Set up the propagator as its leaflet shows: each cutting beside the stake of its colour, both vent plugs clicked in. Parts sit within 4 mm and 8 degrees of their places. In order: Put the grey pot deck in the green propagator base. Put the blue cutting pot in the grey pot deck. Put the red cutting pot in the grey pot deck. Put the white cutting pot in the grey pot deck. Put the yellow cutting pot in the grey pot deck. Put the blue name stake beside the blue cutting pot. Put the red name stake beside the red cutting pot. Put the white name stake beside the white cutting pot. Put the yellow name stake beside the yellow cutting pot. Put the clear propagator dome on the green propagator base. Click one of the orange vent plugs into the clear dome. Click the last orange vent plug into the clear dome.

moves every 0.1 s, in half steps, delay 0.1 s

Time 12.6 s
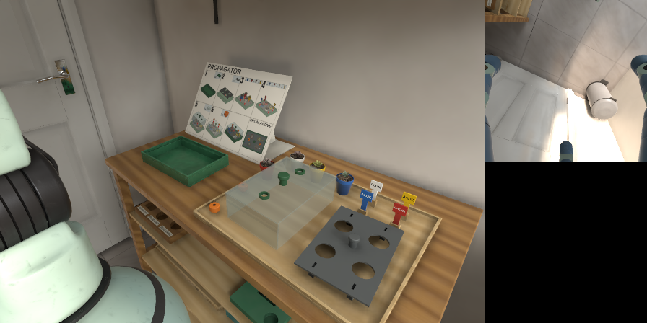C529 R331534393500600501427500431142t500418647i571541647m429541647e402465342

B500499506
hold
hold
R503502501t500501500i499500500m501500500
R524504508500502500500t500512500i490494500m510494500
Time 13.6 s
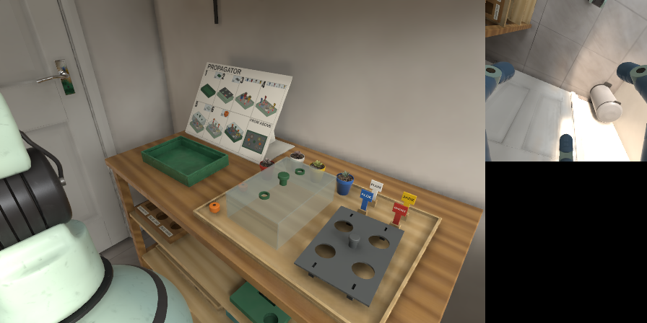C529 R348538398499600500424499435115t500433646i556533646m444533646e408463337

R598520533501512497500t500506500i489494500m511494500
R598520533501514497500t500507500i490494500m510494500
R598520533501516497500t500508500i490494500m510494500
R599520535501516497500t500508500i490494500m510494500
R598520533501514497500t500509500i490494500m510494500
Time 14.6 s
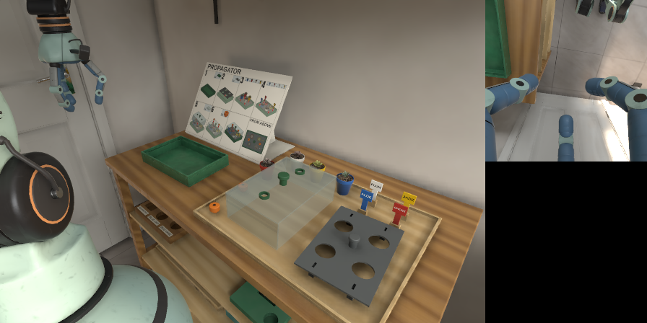C529 R403549415499600500408499460052t500460647i527515647m473515647e408463331

R602522515501518497500t500512500
R603524513501518497500t500503499i493497498m507497498
R605524507499518498500t500511496i482490492m518490492
R605524503499518498500t500503499i496498499m504498499
R602524497501518497500t500511497i491494496m509494496
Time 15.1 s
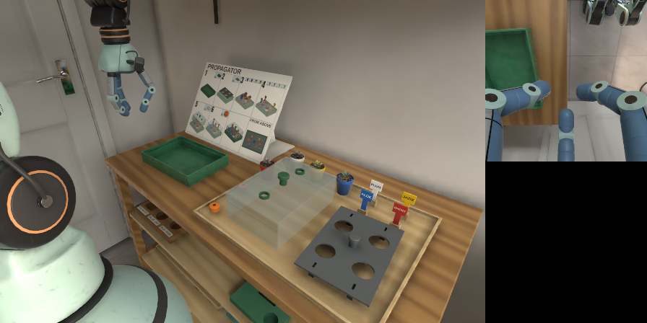C529 R432555418499600500403499476023t500475644i514509643m486509643e408464339

R606526493501518497500t500498502i509505504m491505504
R604524488501518497500t500497502
R604524483499518498500
R601524478499518498500
R603524472499520498500
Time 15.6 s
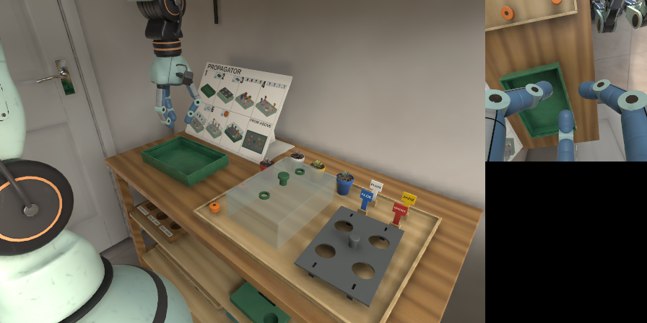C529 R463563413499600500400499495034t500474646i522512646m478512646e416465350

R597524466498518496500
R595524463498518496500
R594524456499518498500
R591522454501518497500
R592522447501518497500
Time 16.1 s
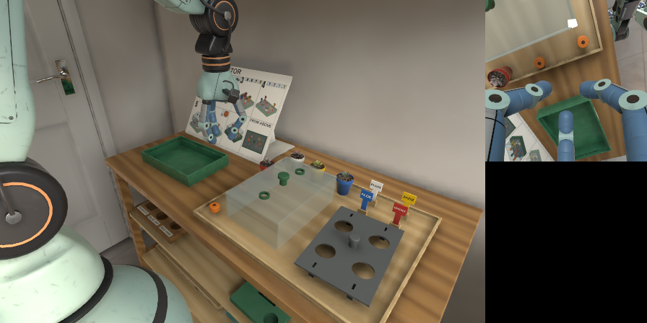C529 R487568403499600500401499510035t500474646i522513646m478513646e425467355

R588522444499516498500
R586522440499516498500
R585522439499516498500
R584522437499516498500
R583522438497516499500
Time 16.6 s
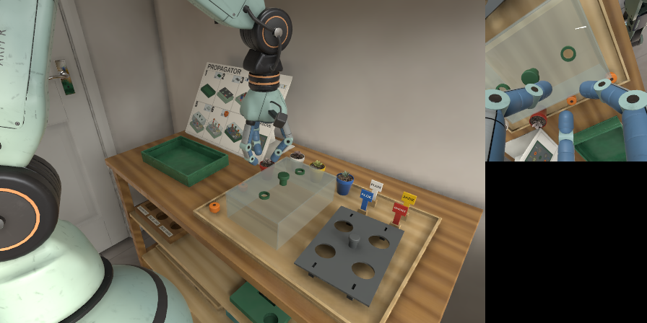C529 R513575385499600501404499527035t500474646i522513646m478513646e443470356

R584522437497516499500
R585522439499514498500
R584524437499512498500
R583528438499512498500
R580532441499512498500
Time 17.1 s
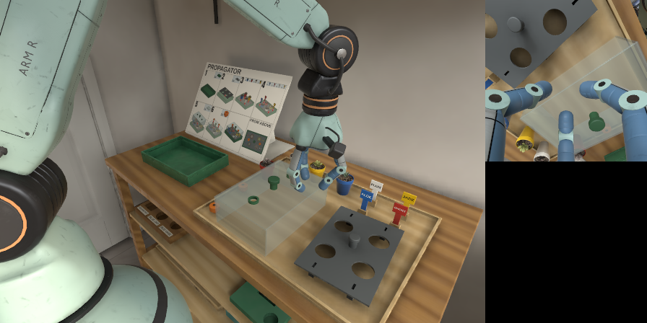C529 R534581369499600500408499539035t500474646i522513646m478513646e458475353

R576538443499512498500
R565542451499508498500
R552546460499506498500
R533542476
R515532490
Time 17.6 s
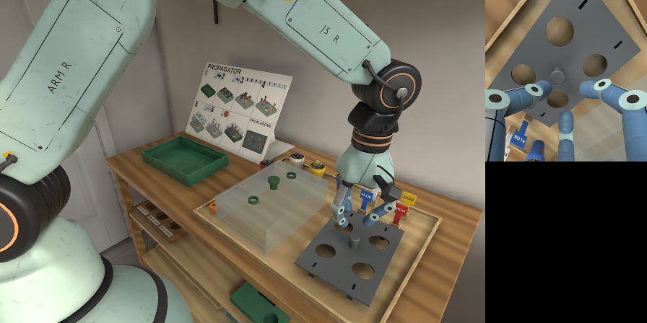C529 R552593355499600500411499546035t500474646i522513646m478513646e478486348

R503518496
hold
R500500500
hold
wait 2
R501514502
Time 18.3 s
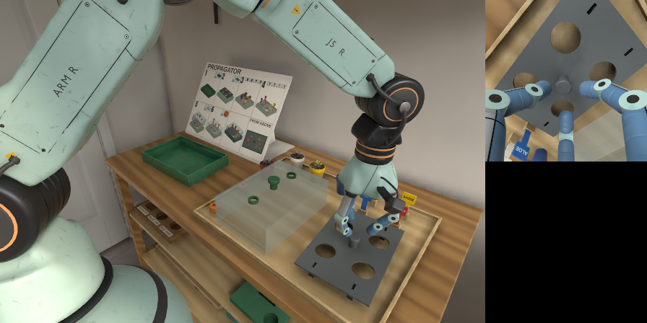C529 R552595355500600500411500546035t500474646i522513646m478513646e479487348

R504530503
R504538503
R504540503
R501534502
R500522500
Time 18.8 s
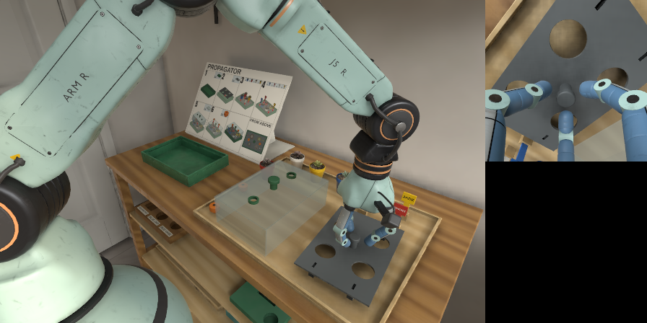C529 R553604355499600500411500546035t500474646i522513646m478513646e483490349

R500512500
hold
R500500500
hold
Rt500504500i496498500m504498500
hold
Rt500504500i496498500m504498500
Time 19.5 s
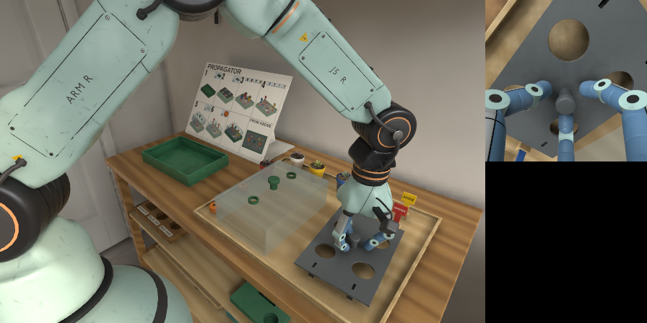C529 R553606355500600500411500546032t500476646i521512646m479512646e484492349

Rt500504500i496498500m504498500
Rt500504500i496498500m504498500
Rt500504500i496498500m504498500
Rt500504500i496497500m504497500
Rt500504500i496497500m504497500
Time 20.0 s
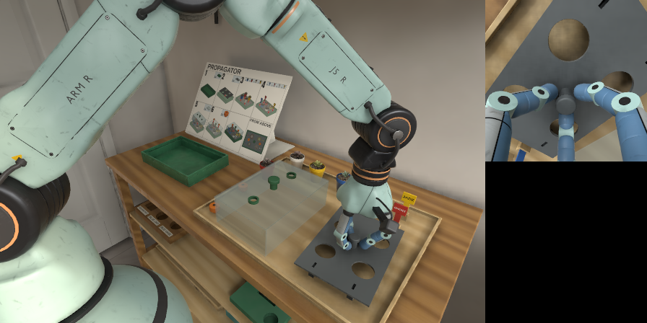C529 R553606355500600500411500546020t500482646i515509646m485509646e484492349

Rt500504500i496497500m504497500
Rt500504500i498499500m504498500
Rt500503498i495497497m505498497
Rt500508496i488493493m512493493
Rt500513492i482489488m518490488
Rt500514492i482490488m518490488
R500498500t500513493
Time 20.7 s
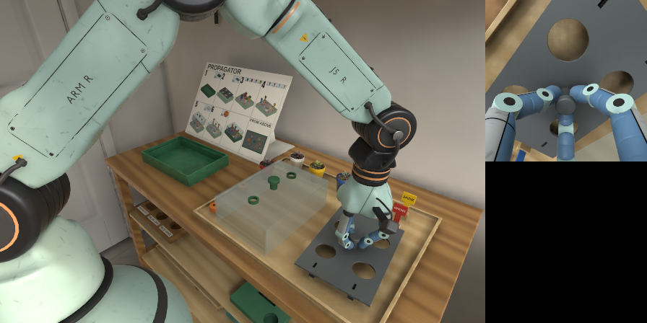C529 R553606355500600500411500546010t500486646i512506646m489506646e484492349

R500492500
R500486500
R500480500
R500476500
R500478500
